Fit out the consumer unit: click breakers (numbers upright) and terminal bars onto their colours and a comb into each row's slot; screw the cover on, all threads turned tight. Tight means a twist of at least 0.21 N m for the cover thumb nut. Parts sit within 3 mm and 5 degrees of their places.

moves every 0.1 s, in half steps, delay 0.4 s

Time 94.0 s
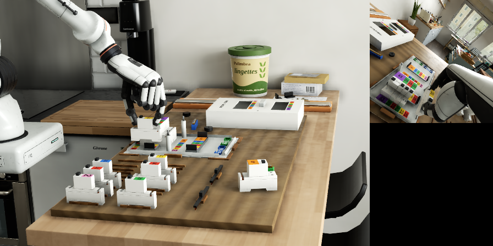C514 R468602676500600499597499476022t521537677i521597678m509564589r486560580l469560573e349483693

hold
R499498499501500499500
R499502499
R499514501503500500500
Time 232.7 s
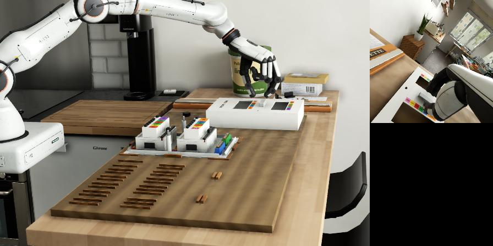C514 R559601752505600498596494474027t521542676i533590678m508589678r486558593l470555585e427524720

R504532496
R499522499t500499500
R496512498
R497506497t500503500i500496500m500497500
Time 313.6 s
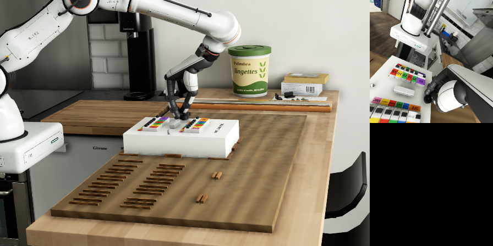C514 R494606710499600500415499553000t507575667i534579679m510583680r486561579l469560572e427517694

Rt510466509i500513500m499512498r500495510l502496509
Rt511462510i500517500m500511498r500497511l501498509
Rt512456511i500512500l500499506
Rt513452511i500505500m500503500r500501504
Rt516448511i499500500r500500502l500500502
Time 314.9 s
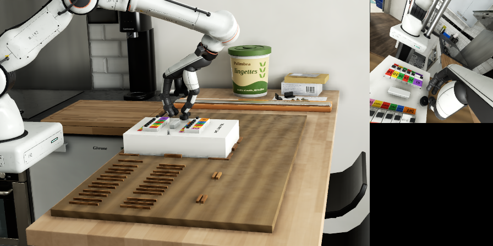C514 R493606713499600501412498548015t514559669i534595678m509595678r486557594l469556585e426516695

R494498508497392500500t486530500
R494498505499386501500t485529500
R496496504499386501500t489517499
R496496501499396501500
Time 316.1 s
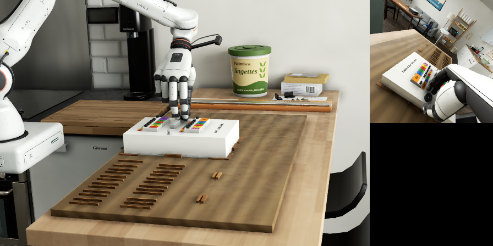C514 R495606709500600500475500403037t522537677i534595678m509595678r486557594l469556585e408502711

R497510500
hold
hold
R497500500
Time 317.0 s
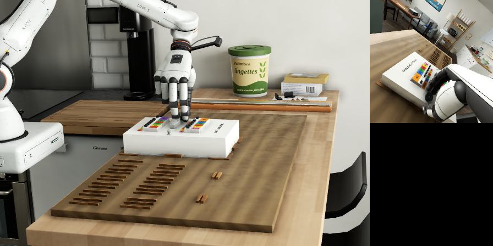C514 R494607709500600499474499403037t522537677i534595678m509595678r486557594l469556585e409502711

R499502499500480500500t500503500i500497500m500498500
R499504499500464500500t500506500i500494500m500495500
R496500498500474500500
Rt499505500i500494500m500495500
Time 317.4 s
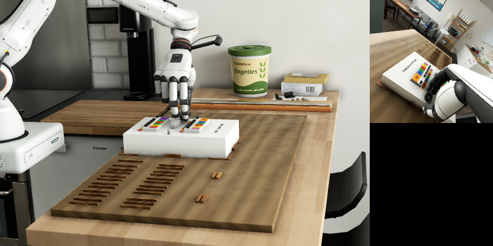C514 R494607709500600500474500403037t522537677i534595678m509595678r486557594l469556585e409502711

Rt499505500i500494500m500495500
Rt500505500i500494500m500495500
Rt500505499i500499499m500495500
R499502499501520499500t500503499i499496499m500499500
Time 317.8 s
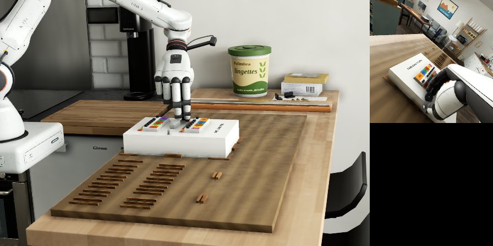C514 R494607709500600500491500400027t522542677i534590678m509591678r486557594l469556585e405499710

R499504499501546499500t501512497i498492498m500496498r500501498l501500498
R499502499500560500500t502520494i498488497m499492496r500500496l501501496
R499504499500566500500t505525492i498487496m499489495r500500496
R499504499501566501500t507525492r500500496l501501496
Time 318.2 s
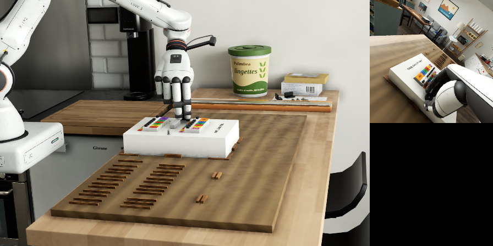C514 R494607709500600500491500400020t521546677i534587679m509587678r486557594l469556585e405499710

R496502498501562501500t510525492m499486495r500500496l501501497
R496502498503558500500t512525492r500500496l501501497
R496502498503554500500r500501496l500501497
R497502500503550500500t512524493r500501496l500500497
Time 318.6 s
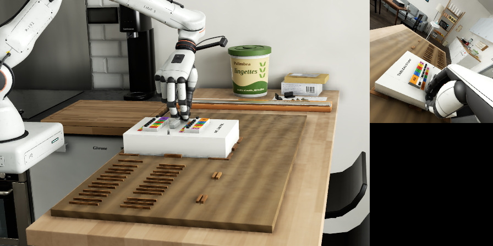C514 R495607709501600499447500415017t515547676i534584678m509588678r486557590l470556581e417509711

R496502501501548499500t513524492r499501496l500501497
R496502501501546499500
R494502503501542499500t516524492m499485494r499501497l500501497
R494504503501540501500t517524492m499486494r500502498
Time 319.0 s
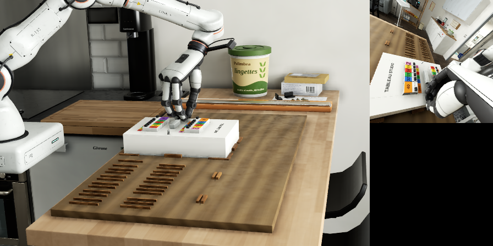C514 R495607709500600499420500440015t515548676i535582678m508587678r486557586l470558578e423514709

R496502504503538500500t520524492r500502498l500501498
R496502504501526499500
Rt521525492r499502499
R495502510t507522492i498496498
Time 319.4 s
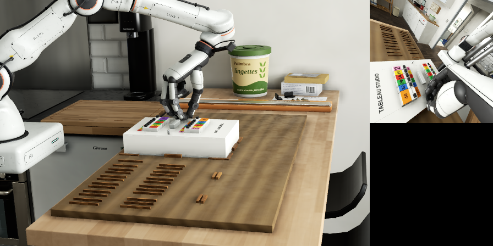C514 R496607708500600499404500471014t512549676i535580677m509588678r486558581l469559574e428520705

hold
R497500511501506499500t495512496i498496499
R497500511501520499500t493512496
R497502511501536499500i499497499
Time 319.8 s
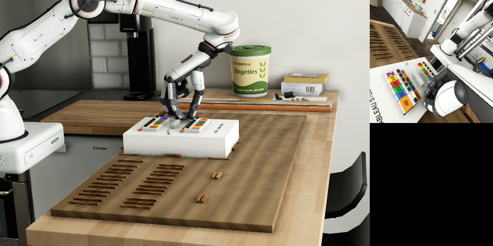C514 R496607708500600499401500484013t524550676i534578676m508589678r486560580l469560572e428520704

R497502511501546499500t493513496
R498502513501546499500t495516494i499496498m500485495
R499502514501532499500
R501502516501516499500
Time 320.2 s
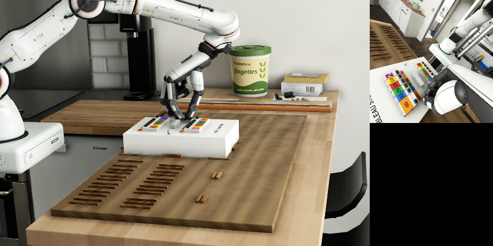C514 R496607707500600499400500493005t530556674i533576676m508589678r485561580l469560572e429520701

hold
hold
Rt498511496i499498499m499490497
Rt500502500i500499500m500498500
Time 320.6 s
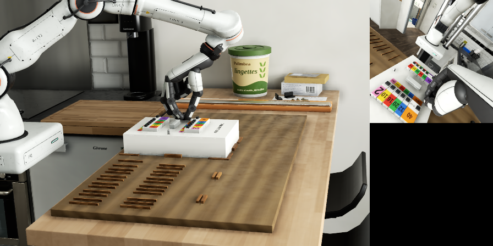C514 R495607707500600499402500519007t527554675i533575675m510591678r485561580l469560572e429520698

Rt500499500i500501500m500501500
Rt500499500i500501500m500501500
Rt499498500i500502500m499502500
Rt499497499i499502499m499502500
Rt497490500i500511500m499507500r500498503l501498503
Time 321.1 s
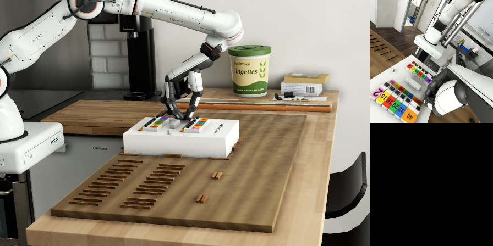C514 R495607707500600499402500520009t528553676i533576676m511592678r485561580l469560572e429520698

R498502510t494485501i501516501m499509501r501496505l500498504
Ri500517501m499510501r500497509l501497508
Rt495493501i499512501m499508501r500499506l500499505
R497500500500490500500t496496501i499502501r500500504
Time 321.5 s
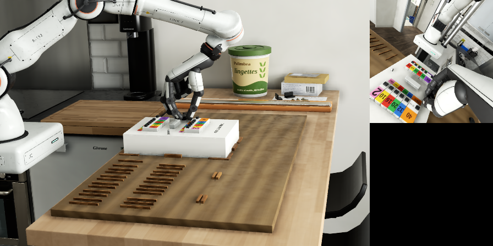C514 R496607708500600499402500520016t528550675i534581676m510593677r485561580l469560572e429520699

R496498498500466500500t498498501m500498501r500500506l501499505
R497496500500442500500t499500500
R496496501500420500500i500497500m500495500
R496498501499404501500t500502500i501500500m500499500
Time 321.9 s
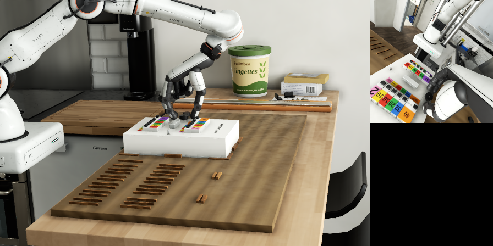C514 R496607709500600500402500518043t522538676i533600678m509603678r486558588l469557580e429520699

R496498501499398501500t500507499i500498500m500498499r500500499l501500499
R497496500499398501500t501512497i499495498m500496498r500500496l501500496
R496498496497400500500t500499500i500499500m501498501r500500501l500500501
R496498498499406499500t500500501i500497501m500497501r500500502l500500502
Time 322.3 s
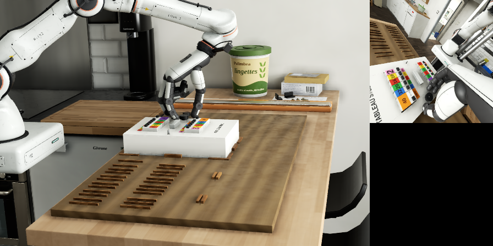C514 R495607709500600501407501462038t521538677i534596678m508598678r486557594l470556584e426517706

R496498501499422499500t499494501i501499501m500497501
R496500501499446499500i500495500m500495500
R497500500499474499500t500497500i500494500m500495500
R497500500500494500500i500495500m500495500
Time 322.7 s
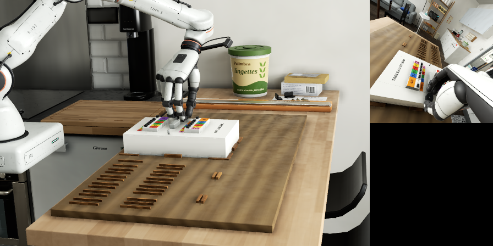C514 R495607709500600501451500413030t522543676i533593677m509595678r486557593l470555583e417509711

R497500500500500500500i500494500m500495500
Ri500497500m500495500
Ri500499499m500495500
Rt500501500i500497499m500499500
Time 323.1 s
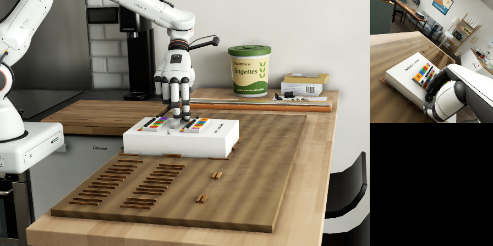C514 R495607709500600500483500402029t521539676i534588678m509590678r486557594l470555585e407501710

Rt500505499i499495499m500498499r500500498l500500499
Rt501510498i499493499m500496498r500500496l501500496
Rt501514497i498491498m500494497r500500496
Rt501512497i498491497m500494497r500500496l501501496
Rt501514496i498490496m499492496r500500496l501501496
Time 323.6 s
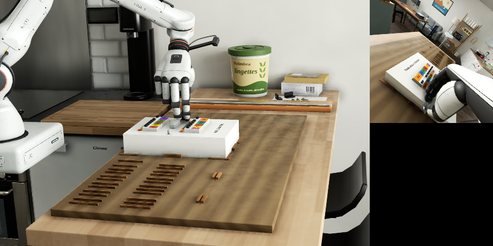C514 R494607709500600500483500402026t521539676i534586678m509585678r486557594l470555585e407501711

Rt502517495i498488496m499491496r500500496
Rt502518495r500501496l501501497
R497500500t502519494i498486496m500489496r500501496l500501497
R497500500500504500500r500501496l500501497
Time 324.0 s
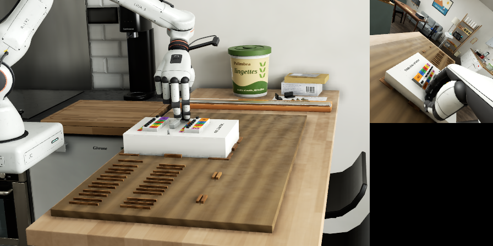C514 R495607709500600500483500402019t521545676i534585678m509584677r486557590l470556581e407501711

R497500500500516500500r500501496l500501497
R499500501501530499500l500501497
R499500501503536500500t503519494r499501497
R499500501501536501500
